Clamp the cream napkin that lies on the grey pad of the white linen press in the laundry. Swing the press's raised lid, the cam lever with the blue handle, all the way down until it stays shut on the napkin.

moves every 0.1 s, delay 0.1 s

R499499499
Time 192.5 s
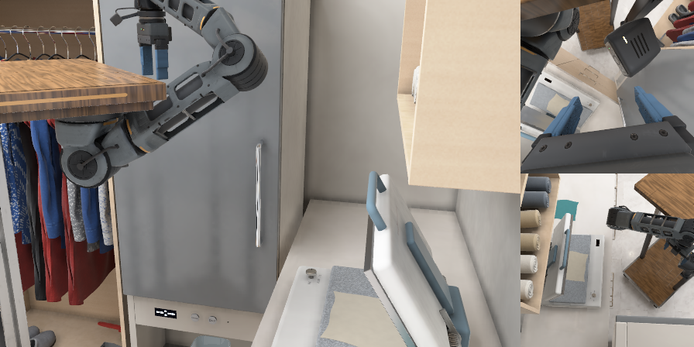C518 R430542587500600500449500586094e486527534

R503500499501502500500
R508501499502506500496
R516504498503511500500
R523506498504515500497
R529507497505517500500
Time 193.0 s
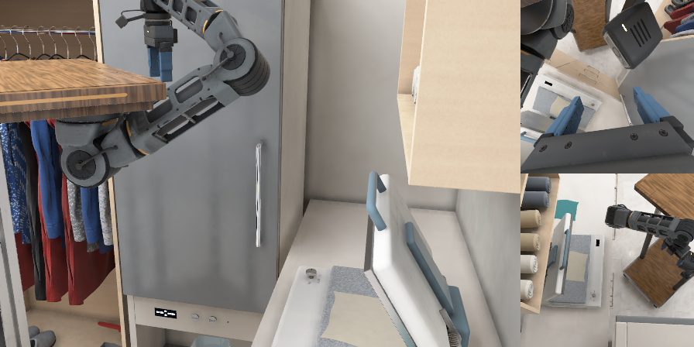C518 R437544586500600504462497592087e487531527

R530508496506518500500
R530508496506518500500e498509461
R530508495505518499495e491502455
R531507494505518499500e491504461
R532508494505518499497
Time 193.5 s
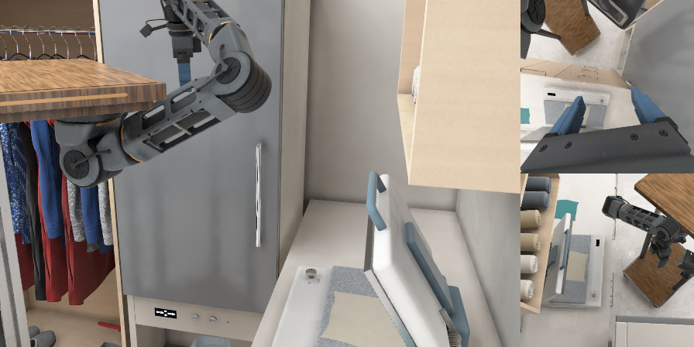C518 R451549584503599512490489599082e487535511

R533508494505519499500
R533509493504519499497e488503466
R533509491505518498500e483499463
R534508490505518498497e486503469
R534509490504518498500
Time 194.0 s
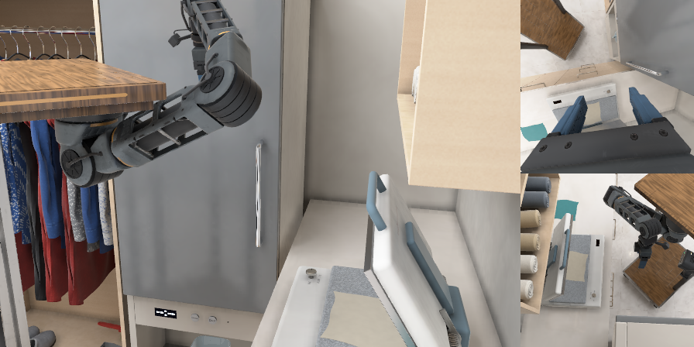C518 R471555579511598519526479594073e480539491

R535509490504518498500
R535509488504518497500
R535509487504519497495
R535509486504519497500
R535509485504518497497
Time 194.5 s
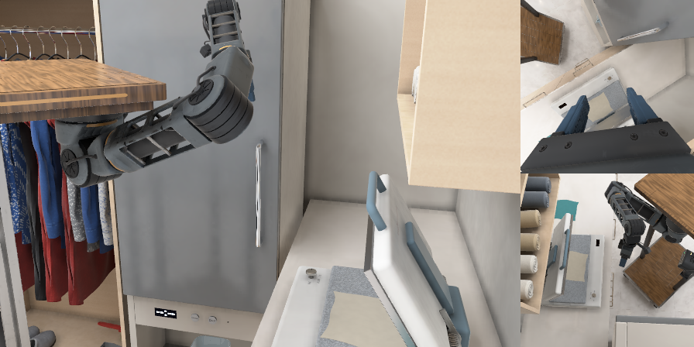C518 R490560573521596520555471579068e476544481

R535510484504518497500
R535510483504518497497
R535510482504518497500
R535510481503518496500
R535511480503519496500
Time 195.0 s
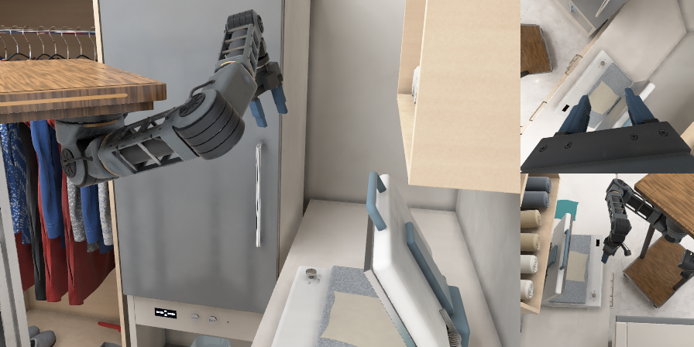C518 R509567563532593518575464555062e473550474

R535511479503519496500
R535511478503518496500
R535511476502518495497
R534511475502518495497
R534511475502518495500
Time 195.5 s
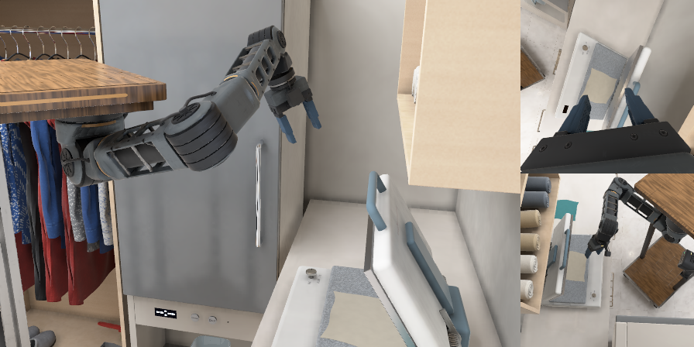C518 R528573551543590509586456525061e470553469

R534512473502518495500
R533512472502518494500
R532512471501518494500
R532512470501518494500
R528511473501517495500
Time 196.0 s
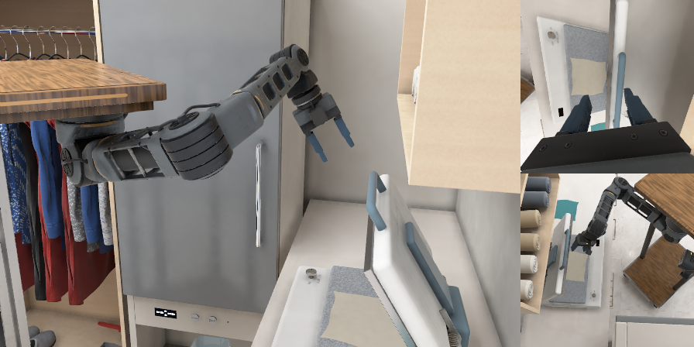C518 R546581535552585496585447495059e469557466

R522509477501514495500
R516506483500510496500
R511504487500507497500
R507501493500504498500
R502499497
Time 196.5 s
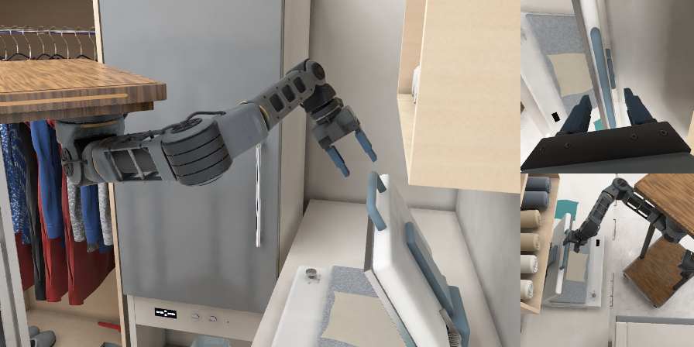C518 R554585526555582487580443481059e469559466

hold
R498498500
hold
hold
hold
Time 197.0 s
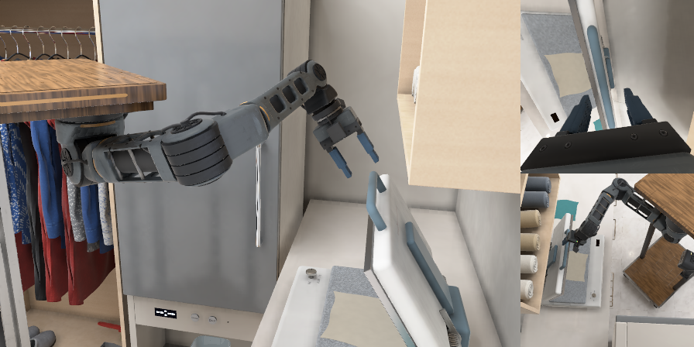C518 R555585526556582487580443480059e469559466

R497497501
R496496501
hold
hold
hold
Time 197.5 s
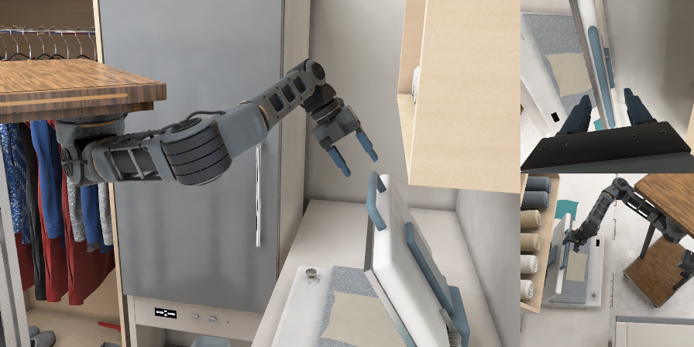C518 R554584526556582487580443480059e469559466

R504511499500500500493
R510523498500500500486e506517501
R514529497e507521501
R514527496500500500483e506520501
R511521496
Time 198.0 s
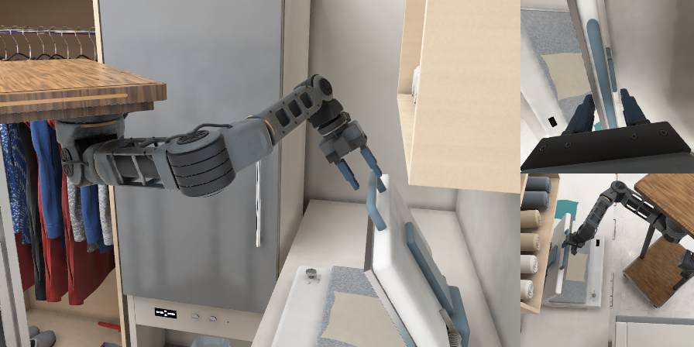C518 R559594525556582487580443481043e471564466

R507514497500500500474
R504506499
hold
hold
hold
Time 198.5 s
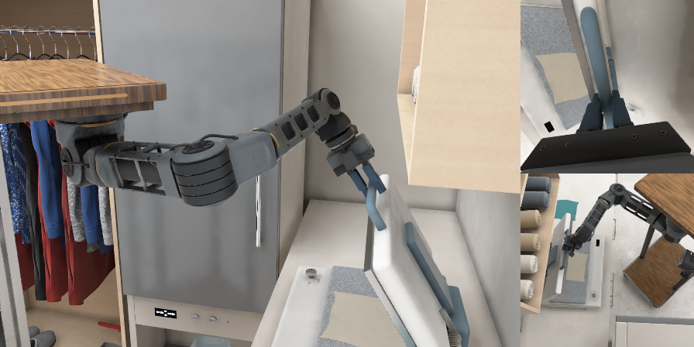C518 R563600524555582487580443480020e472569466

R492503502
R485509503
R475518505
R468525507499500501500
R463533508
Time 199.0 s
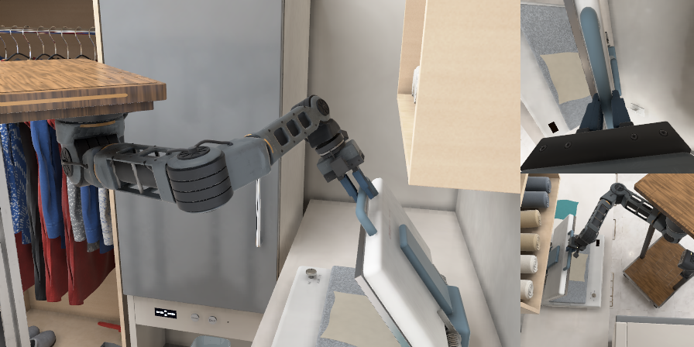C518 R556605526557581487579442480019e470571464

R462538508
R463542508
R465544507
R468546506
R471547506
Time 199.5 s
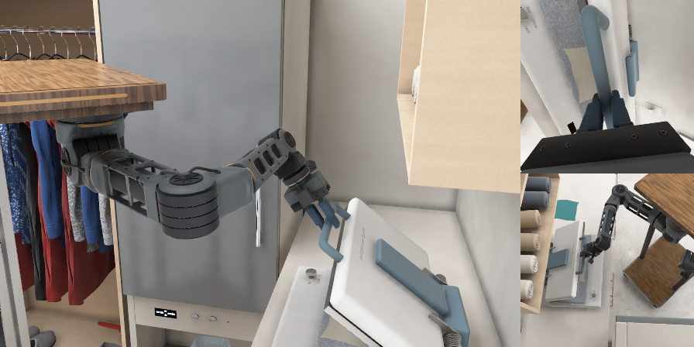C518 R537628531557581486579442480019e465584458

R475549505e495533498
R478550504
R481550503
R485550502
R488546501
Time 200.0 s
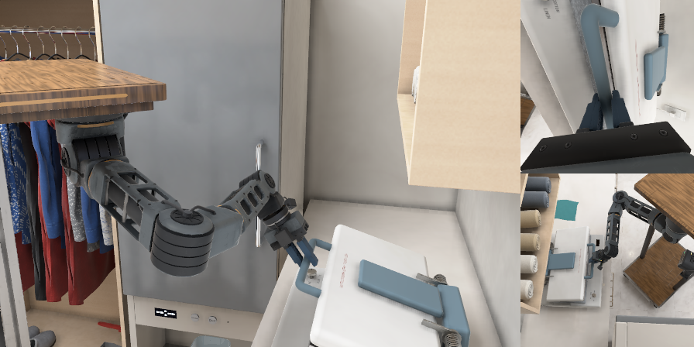C518 R527655533556582486579442480020e461601458

R492539501
R494530500
R496523500
R497515499
R498507499
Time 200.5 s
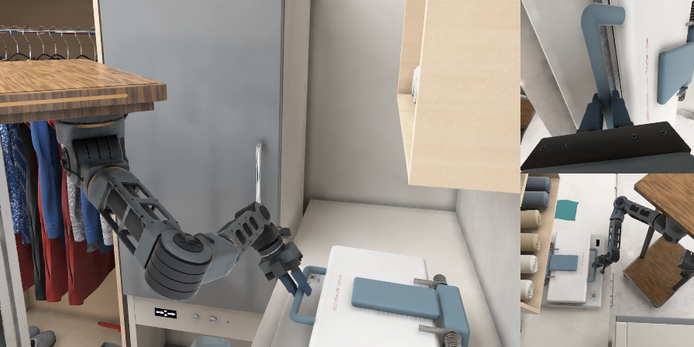C518 R526672534556582487579443480019e459611460

R498502499
R498502499
R498504499
R498506499
R498506499
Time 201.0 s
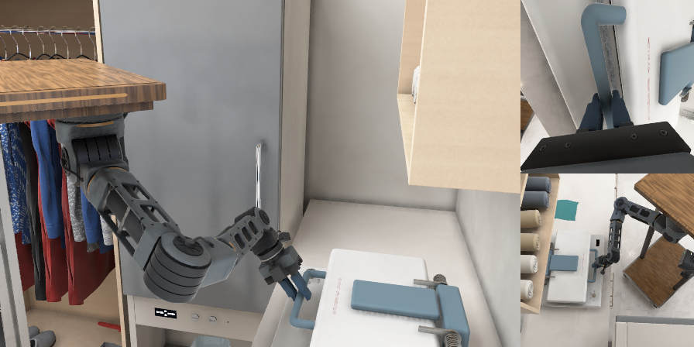C518 R526673534557581486579442480020e459612460

hold
hold
R498502499500499502524
R498499499
R498499499
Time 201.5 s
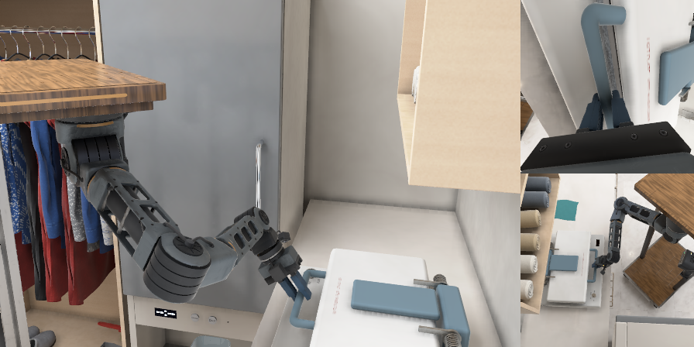C518 R526673534557581487579442480020e459611460

R498500499
R498498499
R499496500
R497492501
R493488501500500500532
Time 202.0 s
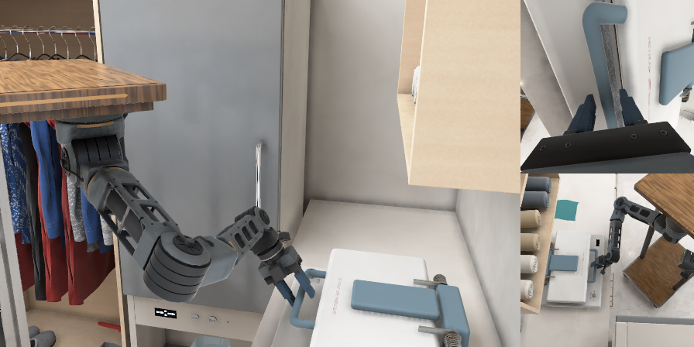C518 R525673534556582487580443480044e459611459

R489478502
R486468503500500500540
R485456503500500500532e503482498
R486449503
R489449502
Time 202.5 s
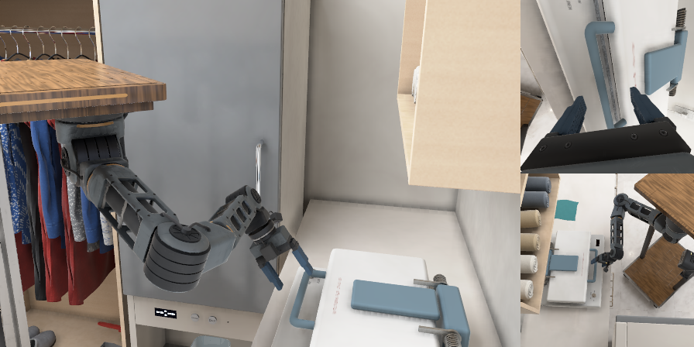C518 R519655535556582487580443480088e460602457

R493454501
R497463501
R498473501
R499485500
hold
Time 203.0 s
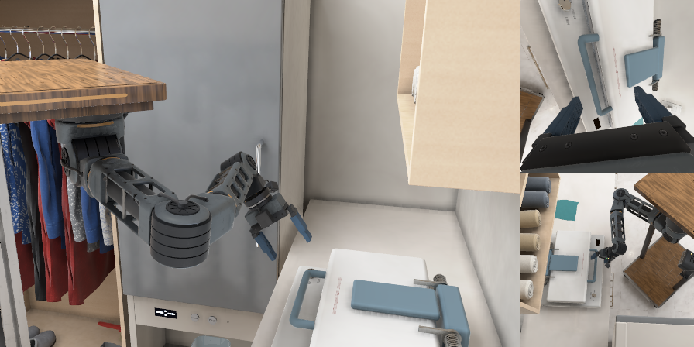C518 R517638536556582487580443481093e462592457

hold
hold
hold
hold
hold
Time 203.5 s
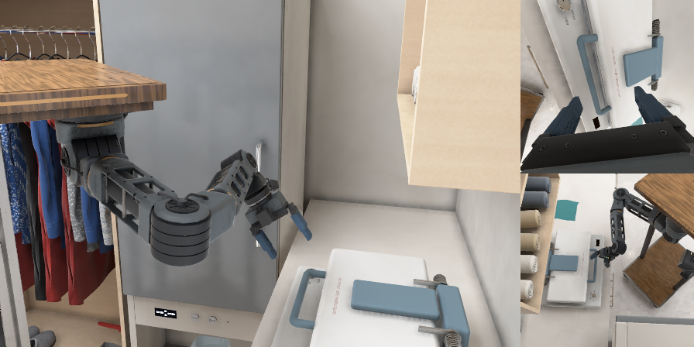C518 R517638535556582487580443480093e462592457

hold
hold
hold
hold
hold
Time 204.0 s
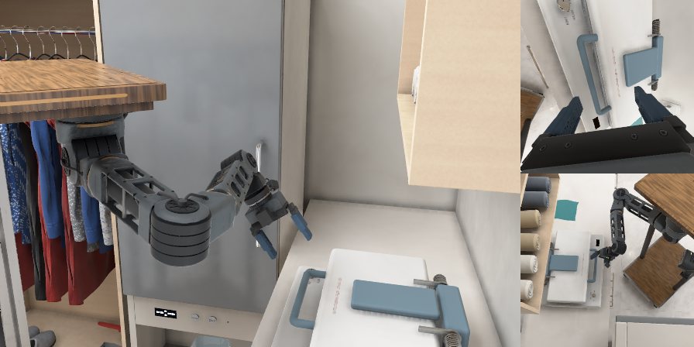C518 R517638535556582487580443480093e462592457

hold
hold
hold
hold
hold
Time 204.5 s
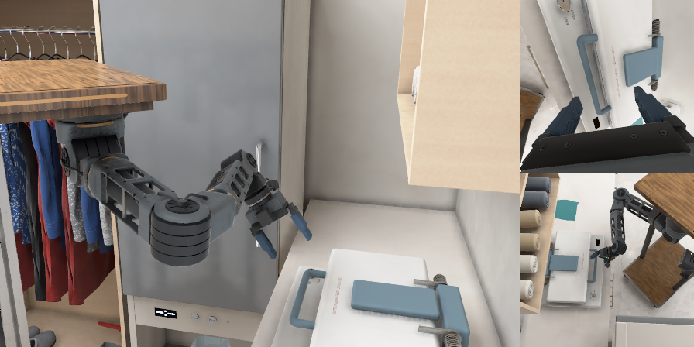C518 R517638535556582487580443480093e462592457

hold
hold
hold
hold
hold
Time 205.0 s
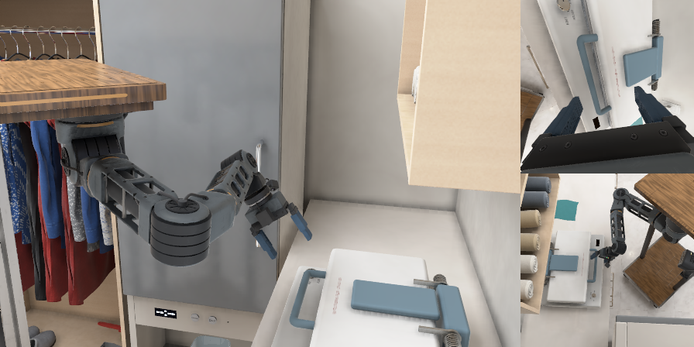C518 R517638535556582487580443480093e462592457

done
